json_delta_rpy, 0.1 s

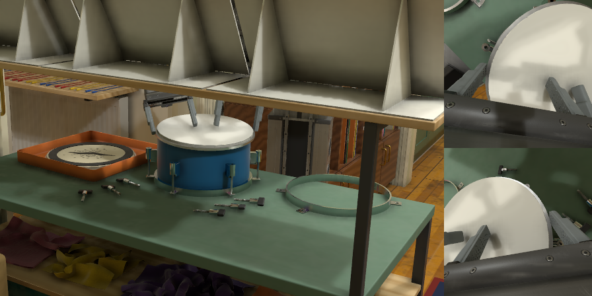R 481 -252 979, 49 41 -77, 48 -86 -16, 101. L 402 -102 978, 17 -9 -98, 50 -85 17, 101. Base. Camera 2031 296 1386, -93 -25 -27, -27 96 3

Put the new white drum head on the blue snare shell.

{"right": {"position": {"x": -2.0, "y": -1.7, "z": -1.9}, "grip": 0.91}, "left": {"position": {"x": -1.5, "y": -1.1, "z": -2.2}}}
